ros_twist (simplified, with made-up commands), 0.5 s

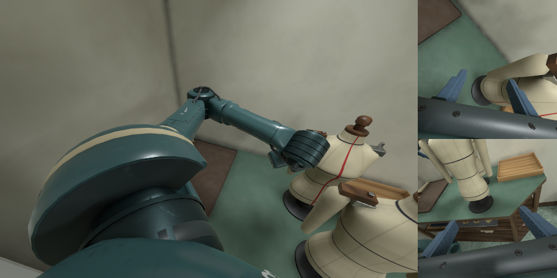R 320 -315 977, 57 71 -42, 75 -66 -9, 110. L 463 254 1041, 58 40 -71, 80 -43 41, 72. Base. Head 61 37. Camera 72 76 1374, 39 70 -60, 87 -49 0

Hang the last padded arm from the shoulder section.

right_twist: {linear: {x: 0.000, y: 0.000, z: 0.000}, angular: {x: 0.00, y: 0.00, z: 0.00}}
right_gripper: {position: 0.110}
left_twist: {linear: {x: -0.024, y: 0.053, z: -0.018}, angular: {x: -0.45, y: -0.13, z: 0.53}}
left_gripper: {position: 0.072}
cmd_vel: {linear: {x: 0.000, y: 0.000}, angular: {z: 0.000}}
head: {pan: 0.00, tilt: 0.00}
